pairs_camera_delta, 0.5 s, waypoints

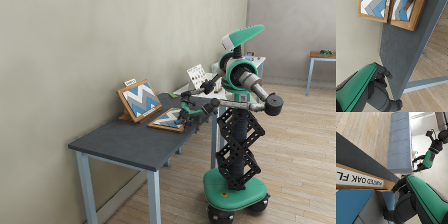R 91 64 1914, -53 85 -4, 45 24 -86, 29, tips 15 16 124, 15 75 125, 7 44 63, -10 42 56, -22 41 51. L 137 110 1594, -33 92 -23, 84 17 -52, 39, tips 15 -10 124, 15 -84 126, 6 -44 74, -10 -41 66, -21 -39 60. Base. Camera 773, -3 -94 -35

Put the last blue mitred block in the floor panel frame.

R: position x=+1 y=+3 z=-2 rotation rx=+2.4 ry=-1.5 rz=+4.0 grip=-15 thumb thumb_x=+1 thumb_y=+20 thumb_z=-4 index index_x=+2 index_y=-19 index_z=-4 middle middle_x=+0 middle_y=+0 middle_z=+0 ring ring_x=+0 ring_y=+0 ring_z=+0 little little_x=+1 little_y=-1 little_z=+1 | L: position x=+0 y=+0 z=+0 rotation rx=+0.0 ry=-0.5 rz=-0.1 grip=+1 thumb thumb_x=+0 thumb_y=+0 thumb_z=+0 index index_x=+0 index_y=+0 index_z=+0 middle middle_x=+0 middle_y=+1 middle_z=-1 ring ring_x=+0 ring_y=+0 ring_z=-1 little little_x=+0 little_y=+0 little_z=-1 | base forward=+0 left=+0 turn_left=+0.0
